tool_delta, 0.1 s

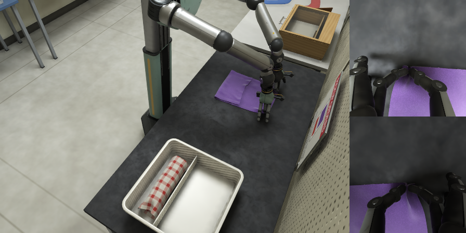R 543 1129 1008, 24 96 -13, -50 0 -87, 2, tips 0 -12 142, 23 86 141, 0 7 143, -23 89 140. L 649 1129 1190, 26 96 -14, -50 0 -87, 0, tips 0 11 143, 23 -89 140, 0 -7 143, -23 -88 140. Base. Camera 1147, 0 76 65, 100 0 0

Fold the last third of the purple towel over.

R498498503500500500498t500505499i500494504m500492498r500496502 L500503502500500500501t500495498i500504502m500507498r500504502 B500500500
